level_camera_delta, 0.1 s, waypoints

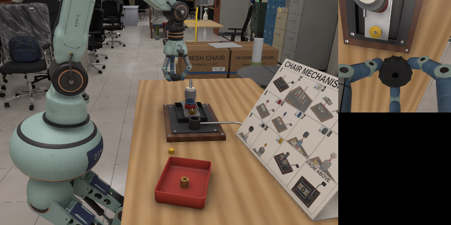R 24 317 1128, -1 100 2, -95 -1 30, 45, tips 0 -29 146, 27 16 146, -26 16 146. Base. Camera 1304, 0 39 92, 100 0 0

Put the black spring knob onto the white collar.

R526460455499486499486t500517494i479488490m520488491 B500500500
